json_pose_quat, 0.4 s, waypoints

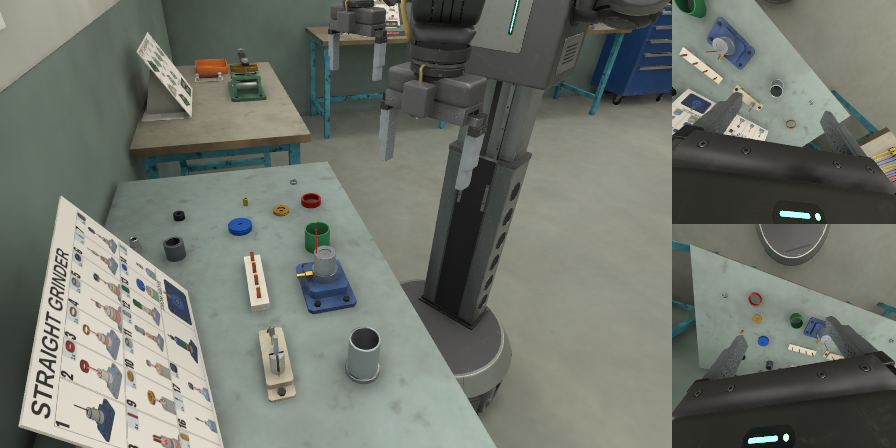R 352 -148 385, 1 0 -100, 0 100 0, 110. L 607 194 363, 0 0 -100, 0 100 0, 110. Base. Camera 1066 454 607, -62 -56 -55, -68 73 2
{"right": {"position": [0.352, -0.148, 0.385], "rotation": [0.003, 0.000, 1.000, 0.000], "gripper": 0.110}, "left": {"position": [0.607, 0.194, 0.363], "rotation": [0.002, 0.000, 1.000, -0.001], "gripper": 0.110}, "base": [0.000, 0.000, 0.000]}

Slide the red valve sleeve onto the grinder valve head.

{"right": {"position": [0.357, -0.151, 0.383], "rotation": [0.001, 0.000, 1.000, 0.001]}, "left": {"position": [0.612, 0.191, 0.360], "rotation": [0.000, 0.000, 1.000, 0.000]}, "base": [0.001, 0.000, -0.001]}
